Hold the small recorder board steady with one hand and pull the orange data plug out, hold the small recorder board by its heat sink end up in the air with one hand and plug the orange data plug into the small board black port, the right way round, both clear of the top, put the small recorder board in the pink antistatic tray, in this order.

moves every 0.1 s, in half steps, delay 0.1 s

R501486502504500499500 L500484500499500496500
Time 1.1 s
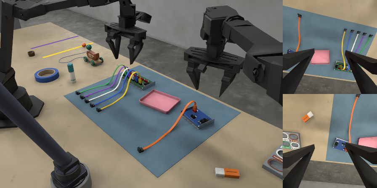C532 R544590393500600499424501565066 L483584435498600500425499566066

R498482501507498503500 L506486498500508493500
R496480498507496507500 L518490498502520492500
R491482494508494516500 L534498496503546486500
R489488491510490525500 L550510495504572485500
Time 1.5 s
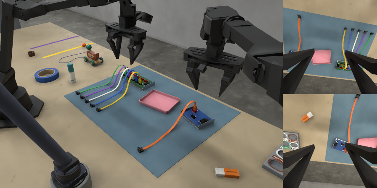C532 R543590393498600499423499564066 L484584435499600500429499571066

R485490488512488533500 L562518495507592481500
R481492489513486537500 L569524494509604482500
R477492491515488540500 L572526495513608479500
R476490492516488542500 L572526495515610480500
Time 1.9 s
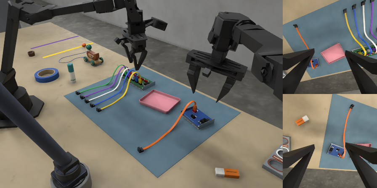C532 R541593392480598500420484558066 L493590434507600502477500597066

R476486497518492541500 L572524495516610482500
R479482497521494541479 L570524493519610482460
R480478499524496539500 L570524493521608481460
R482474502527498540500 L569524492524608482460
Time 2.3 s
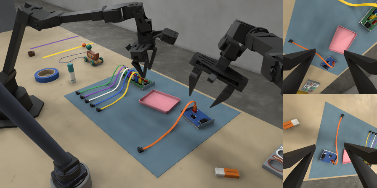C532 R537595391458591504423462551057 L503597434516599503541490591056

R487470506529500539500 L569522492526608482468
R490468510530504537500 L568522493529608483500
R496464512534506535500 L568522493531608481500
R500462514535510534500 L566520494534606482500
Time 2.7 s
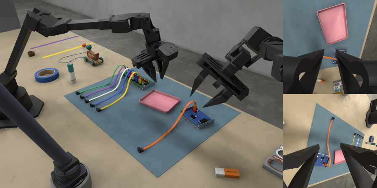C532 R535594392440579514433441544045 L513604433526597504586475545021

R506458515536512531500 L565520492536604483500
R511458517536516531500 L564518491539604483500
R517456518536518529500 L563520489541604482500
R521456520537520526500 L560518488544604482500
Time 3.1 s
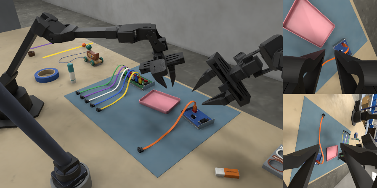C532 R536591394428563530447423536045 L522610432535594505592467480020

R526456521536522521500 L558516490542596484500
R530458519534524518500 L554512490540588485500
R527462515527520515500 L545504491533570485500
R521466510521516510500 L534496494524550486500
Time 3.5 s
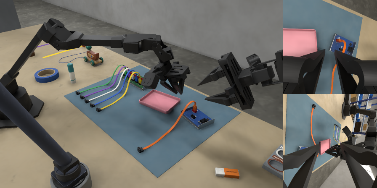C532 R540588397426548547460412527045 L530617431543590505563474427020

R513470505516510506500 L525488495514530488500
hold
hold
hold
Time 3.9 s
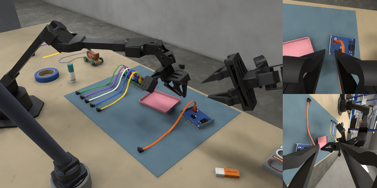C532 R542587398427542553465409524045 L533619431546589505549479415020

L509476496
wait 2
L508494494501500494500
L507512493503500493500
L510534490506502491500
L513550487507504488500
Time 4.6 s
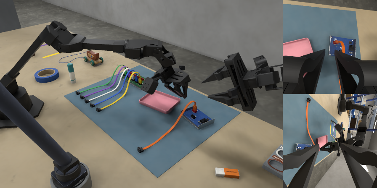C532 R542587398427542554466409524045 L533621431548588506548479415020

L519548489507504488500
L525536490502502489500
L523522494
L519508497
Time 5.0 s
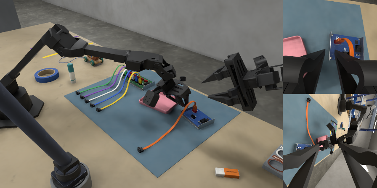C532 R542587398427542554466409524045 L535631429551586507546480414020

L518492498500500493500
hold
hold
hold
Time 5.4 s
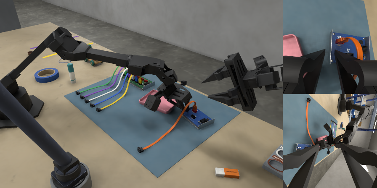C532 R542587398427542554466409524045 L536634429551586508546480414020

hold
L512474499512500499500
L512474499522498504480
L508476497521498505500
L505476494514500503500
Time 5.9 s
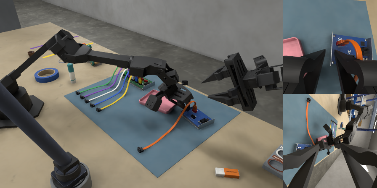C532 R542587398427542554466409524045 L537634430548586514548488413015

L507476496
L508478502502500496500
hold
hold
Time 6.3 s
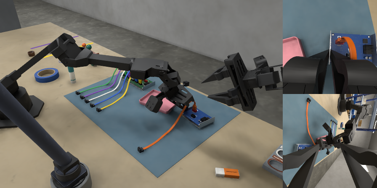C532 R542587398427542554466409524045 L537633429546587517547492412002

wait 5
R497488502504502499500 L501448497497498492500
R492498506501500502500 L491418494493494490500
R483504511 L471384493488488486500
R475508517 L456354491482482481500
R469508526503500501500 L436352491479478476500
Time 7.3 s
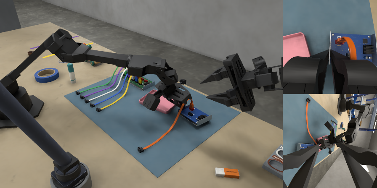C532 R541588399427542553466409525045 L533630429545588517551490415002

R465506534504500499500 L416374490476472472500
R459510540 L400400491474468472500
R453512544 L393416493472468473500
R449514546 L393424493473470475500
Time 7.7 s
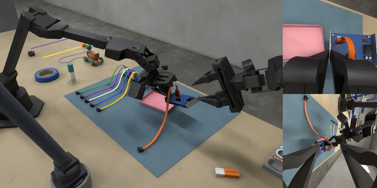C532 R535591403426542553466409525045 L518617428551585514564474428002

R448516545 L400430495474472476500
R456510539 L419436495478478479500
R468504531504502499500 L442444493485484481500
L468452495
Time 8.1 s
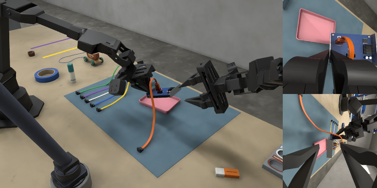C532 R527596408426542553466409525045 L503611428556582512572459444002

hold
hold
hold
hold
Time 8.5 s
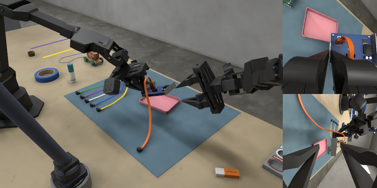C532 R526597409427543553466410525045 L499611427557582512573458446002

hold
hold
R495486521501500502500 L506466498
R489488534498500504500 L506470498497500492500
R483492553493498507500
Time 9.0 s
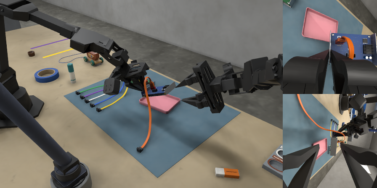C532 R526597411427542553466409526045 L499611427557581512573457446002

R476494567492498510500 L506472501
R466498574494498509500
R456504571497500507500
R449506561501500504500
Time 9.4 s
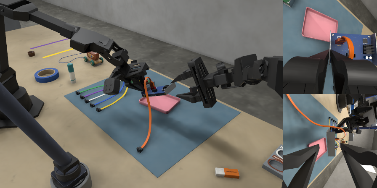C532 R522599420424542550471410532045 L499611427557582512573457446002

R448508552504500502460
R458502538504500502460
R470496527506500501460
R485490520506502501467
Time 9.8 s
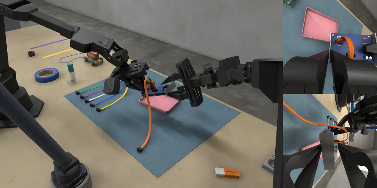C532 R515603427424542549472410533029 L499611428557582512573457446002

R493484514
R496476508
R496472505506500501500
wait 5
L505470494498500494511
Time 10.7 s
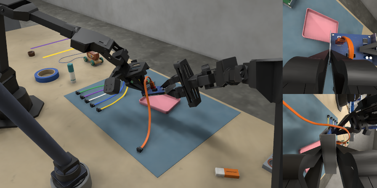C532 R514604428424542550472410533017 L499611428557582512573457447002

hold
hold
hold
R498472504 L508470504492504498500
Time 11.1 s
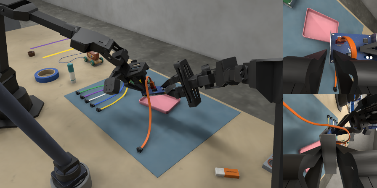C532 R514604428424542550472410534017 L499611428556582512573458446013

R501474504 L511470519480508506500
R502474506 L516466535470514516500
L521464549461514521500
L525468551458512524500
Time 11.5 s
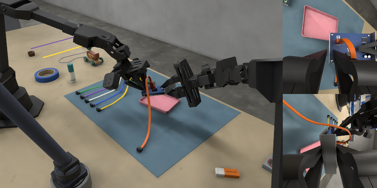C532 R514604428424542550472410534017 L500609430552585503572458444013

L530472547456514525500
L534474532464512517500
L533474514475508510500
L532472490488504503514
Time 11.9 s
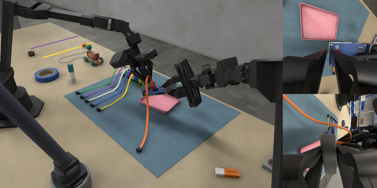C532 R515604428424542550472410534017 L503608438538591481573458447013

L533468473
L528470467
L520474469
L513478479
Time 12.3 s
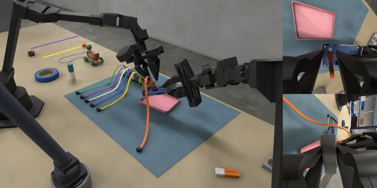C532 R515604428424542550472410534017 L507606436534591475574458448027

L508482490
hold
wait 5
L497480492501496494500
L490480492502494496500
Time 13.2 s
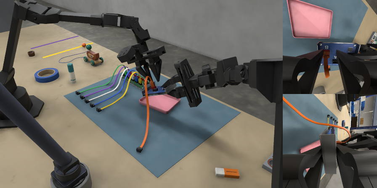C532 R515604428424542550472410534017 L508605435534591475574458448027

L485478486
L486466483502498492473
hold
L497462492500498490500
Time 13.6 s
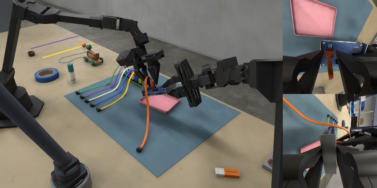C532 R515604428424542550472410534017 L506608433533592477576460449025

L501462497
hold
hold
hold
L503466498
L504470499498498494500
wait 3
R502490503502500499500 L507450503502498489500
R506504501499500498500 L509432503504496485500
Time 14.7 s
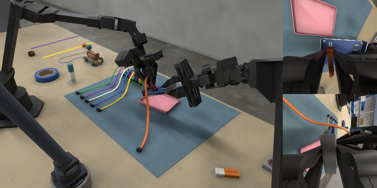C532 R515604428424542550472410533017 L505608433534591478576460449014

R508512497498500497500 L511424505506496484500
R508516497496500498500 L510418508508496483500
R509520496 L511414509507496481500
R509524496495502496500 L512412511
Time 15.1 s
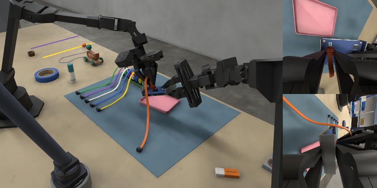C532 R515604428424543549471410534016 L505607432533592481577462449014

R511524495 L512410511504496481500
hold
L512412511
R511520495 L512416511
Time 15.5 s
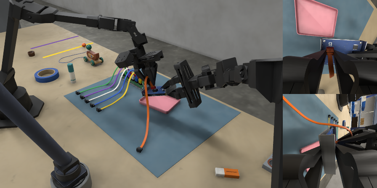C532 R515605428424543549471410534016 L505607432533593483577463448014

R509508496499500498500 L507432507500498486500
R507496500502500499500 L504448502498498489500
R507492500503500501500 L503452501499500491500
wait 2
L504452502
hold
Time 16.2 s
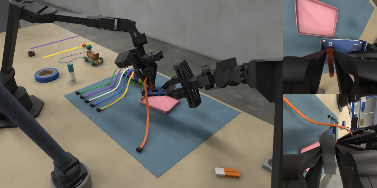C532 R514605428424542549471410533016 L505607432533593483577463448014

hold
R507500500499502498500 L507440503499498488500
R506508498498500497500 L509430503500498486500
R508516497 L511420505
R511522498495500496500 L514414507500498483500
R513530494 L516408509499498481500
R507526496493500497500 L513412505499498481500
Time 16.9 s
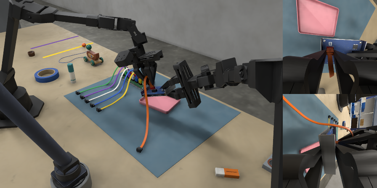C532 R515606427424543549470410533016 L505606432532593483578464449014

R501506497
hold
hold
R499490503 L504454502
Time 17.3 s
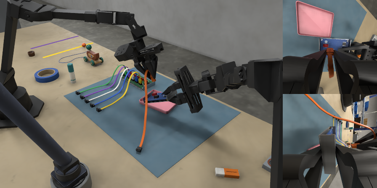C532 R515610426424546547469412536016 L506601433535592483577461449014

R499474506506502501500 L499476498499500496500
R497460509511502502500 L496496493498502501500
R497456509 L494502492499502503500
hold
hold
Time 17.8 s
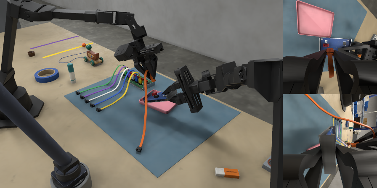C532 R515610427425545547470412536016 L505601433535592483577462449014

L498496497
L499494498
hold
hold
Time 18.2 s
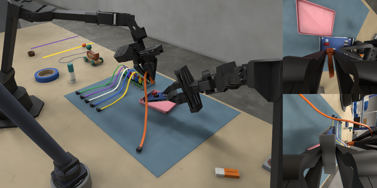C532 R515610427424545548470412536016 L505602432534593483577463448014

L501492497
R499468506508500502500 L502498484497500495500
R502474506507500500500 L504506471493500493500
R502476506 L507514454487502492500
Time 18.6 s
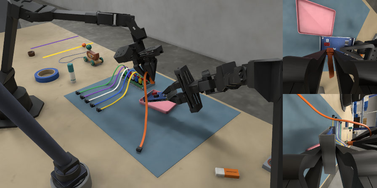C532 R515609427424545548470412536016 L505603432534593483577462449014

R502476506504500499500 L509516446486502490500
L508514451487502492500
L507512464490500492500
L505504479
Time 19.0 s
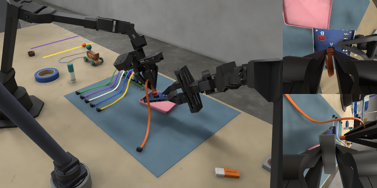C532 R515610427425546547469412536016 L506607424536590476575456451014

L505498489
hold
hold
hold
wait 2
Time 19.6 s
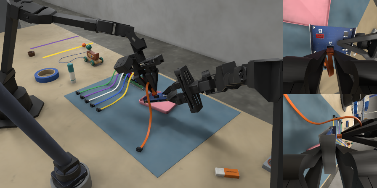C532 R515610427425546547469412536016 L506608423538589475575455452014

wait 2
L507480496498500494500
L509472496496500491500
L511480495497500492500
L511490498497500495500
L507498500499500498500
L507502500
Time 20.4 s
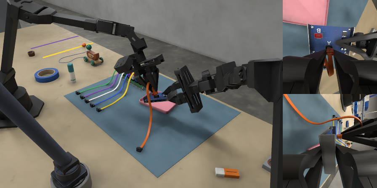C532 R515610427425546547469412536016 L507608422539588474574453452014

L507498500
hold
hold
hold
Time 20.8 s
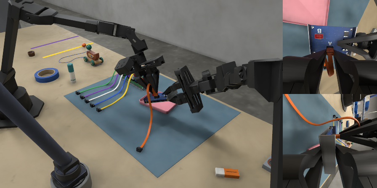C532 R516610427425546547469412536016 L507609422538589474575454452014

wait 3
R497458509509500503500 L501508494499500498500
R496446512511500502500 L496522491497502499500
R493430514515500504500 L494538487
R490414517517502508500 L488550486497502502500
R487398521519502511500 L486558483
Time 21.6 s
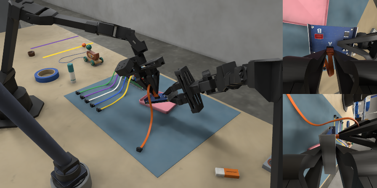C532 R516610427425547547467412536016 L507611422540588473574452452014

R484386523521504513500 L483562482498502508500
R481382522 L480560482
hold
hold
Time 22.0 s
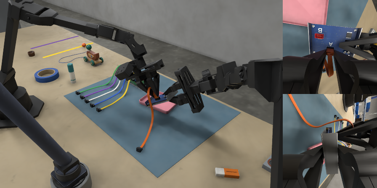C532 R516610427425547547466412534017 L508613422542586472572449453014

R483388521518504512500 L480550485501504512500
R487416516514504510500 L485528488500502507500
R493446512507504507500 L493504493499502503500
R496466508502504506500 L501478497499500496500
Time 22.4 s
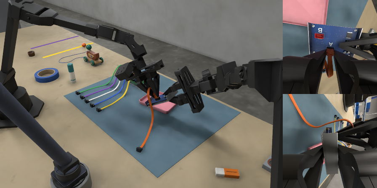C532 R516611427425547547466412534017 L508613422543586471572449454014

R501484504498504504500 L507456503499498491500
R501488504 L508452502
hold
R499480506504502502500 L507458500
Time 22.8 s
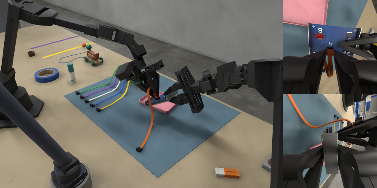C532 R516611426425547546467413536017 L508613422543586471572449454014

R498472508507502503500 L506464501499500491500
L504466499
R497470509
R496472508
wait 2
L503466498498498494510
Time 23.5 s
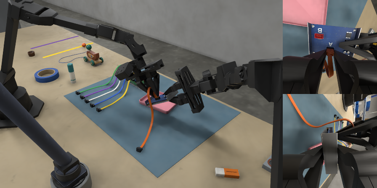C532 R516611427425547547467413536017 L508613422543586471572448453014

L503466498498498494507
hold
L503466498500500493500
L508468504
L513470515499502496500
L519470528
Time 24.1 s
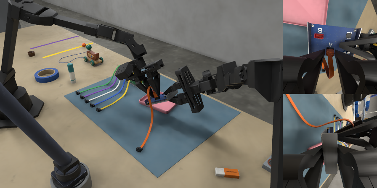C532 R516610427425547547468412536017 L508613422543586471572448454021

L521472539
L514478541498498494500
L499476537499500491500
L483482528500500490500
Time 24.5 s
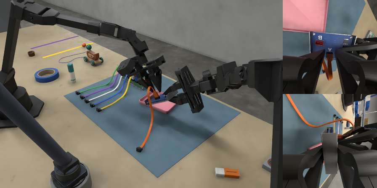C532 R516610427425547547468412536017 L510611427543586471572448453021

L464490522502502492500
L462488511500502490500
L469490497500502490500
L482500488500502490500
